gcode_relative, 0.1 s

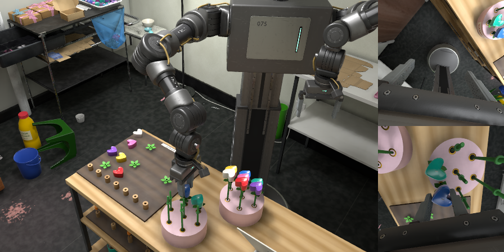R 582 -303 144, 0 0 -100, 86 -50 0, 37. L 365 131 320, 0 0 -100, 0 -100 0, 110. Camera 1430 -232 1043, -80 -6 -60, -7 100 0

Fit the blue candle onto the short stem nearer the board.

T1 G91 G1 X-0.3 Y0.3 Z-4.9 A0.0 B0.0 C0.0 S31.2
